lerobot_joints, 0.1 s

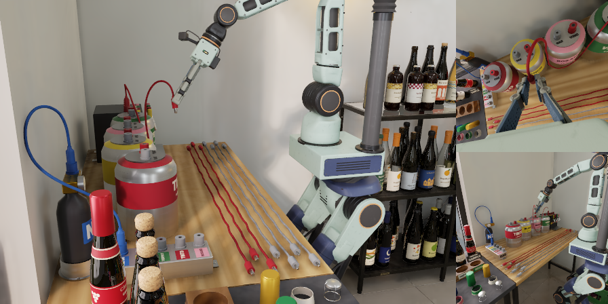R joints -3 -6 -3 118 9 35 0, 515 25 326, 55 10 -83, -7 -98 -16, 16. Torso joints 325. Base. Camera 671 1325 551, -22 -93 -29, -97 23 0
{"j1.pos": -3.2, "j2.pos": -6.0, "j3.pos": -3.2, "j4.pos": 118.5, "j5.pos": 9.4, "j6.pos": 34.7, "j7.pos": 0.4, "grip.pos": 12, "t1.pos": 324.7, "forward.pos": 0.0, "left.pos": 0.0, "turn_left.pos": 0.0}

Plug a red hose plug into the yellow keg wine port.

{"j1.pos": -3.3, "j2.pos": -0.7, "j3.pos": -1.9, "j4.pos": 114.6, "j5.pos": 4.2, "j6.pos": 29.4, "j7.pos": 0.8, "grip.pos": 0, "t1.pos": 324.7, "forward.pos": -0.1, "left.pos": 0.0, "turn_left.pos": 0.0}
